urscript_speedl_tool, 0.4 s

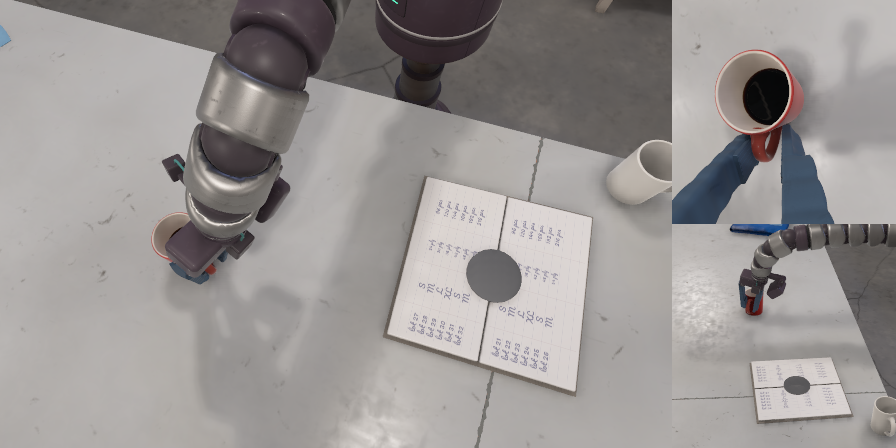R -231 635 189, -35 94 2, 57 20 80, 30. Camera 1573, -4 93 35, 100 5 0

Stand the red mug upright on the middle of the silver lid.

speedl(in_tool([0.011, 0.031, 0.000, 0.10, 0.53, -0.44]), a=5)
rq_move(189)
